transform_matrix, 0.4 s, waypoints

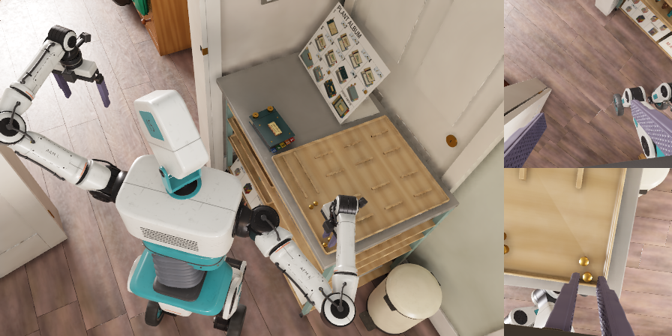R 166 -462 59, 0 0 -100, -77 -64 0, 26. L 324 432 313, 0 0 -100, 0 -100 0, 128. Base. Camera -485 -298 1476, 51 10 -85, 26 -97 4
right matrix: 0.636 -0.772 0.002 0.166 -0.772 -0.635 0.004 -0.462 -0.002 -0.004 -1.000 0.059; gripper: 0.026
left matrix: 1.000 0.000 0.000 0.324 0.000 -1.000 0.000 0.432 0.000 0.000 -1.000 0.313; gripper: 0.128
base: 0.000 0.000 0.000

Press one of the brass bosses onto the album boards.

right matrix: 0.638 -0.770 0.001 0.166 -0.770 -0.638 0.001 -0.462 0.000 -0.001 -1.000 0.054
